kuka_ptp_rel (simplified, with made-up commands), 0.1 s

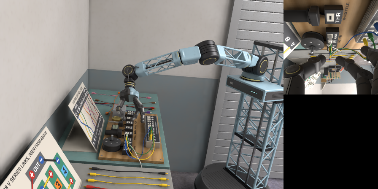R joints -15 76 -51 60 -85 -79 -19, 989 55 982, 23 59 -77, -91 41 5, 23, tips 0 -24 176, 30 81 178, 0 22 178, -30 80 178. Torso joints 624. Base. Camera 1529 1371 1612, -40 -86 -32, -92 39 8

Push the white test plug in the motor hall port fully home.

PTP_REL {A1 0.23, A2 0.86, A3 0.34, A4 -0.68, A5 0.33, A6 0.49, A7 -0.11}
GRIP(22.6)
